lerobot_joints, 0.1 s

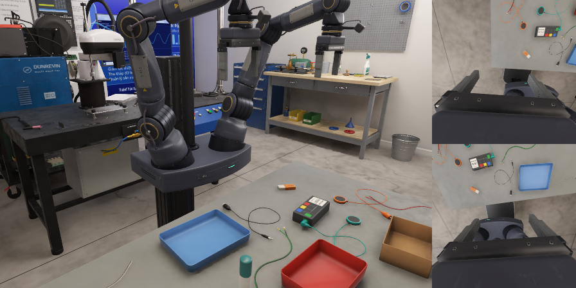R joints -30 13 9 74 -18 106 36, 367 -100 415, 0 1 -100, 0 -100 -1, 110. L joints -8 11 3 68 -21 105 8, 423 276 400, 0 0 -100, 3 -100 0, 110. Torso joints 478. Base. Camera 957 -702 503, -71 62 -33, 66 75 0
{"right_j1.pos": -30.0, "right_j2.pos": 12.5, "right_j3.pos": 9.2, "right_j4.pos": 73.7, "right_j5.pos": -17.5, "right_j6.pos": 105.7, "right_j7.pos": 36.2, "right_grip.pos": 100, "left_j1.pos": -8.1, "left_j2.pos": 10.6, "left_j3.pos": 2.8, "left_j4.pos": 67.7, "left_j5.pos": -20.8, "left_j6.pos": 104.8, "left_j7.pos": 7.7, "left_grip.pos": 100, "t1.pos": 478.4, "forward.pos": 0.0, "left.pos": 0.0, "turn_left.pos": 0.0}

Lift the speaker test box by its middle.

{"right_j1.pos": -26.8, "right_j2.pos": 12.8, "right_j3.pos": 8.2, "right_j4.pos": 74.4, "right_j5.pos": -15.0, "right_j6.pos": 102.1, "right_j7.pos": 32.5, "right_grip.pos": 64, "left_j1.pos": -9.6, "left_j2.pos": 12.1, "left_j3.pos": 2.5, "left_j4.pos": 70.4, "left_j5.pos": -20.4, "left_j6.pos": 101.3, "left_j7.pos": 17.4, "left_grip.pos": 84, "t1.pos": 478.3, "forward.pos": 0.1, "left.pos": 0.0, "turn_left.pos": 0.0}
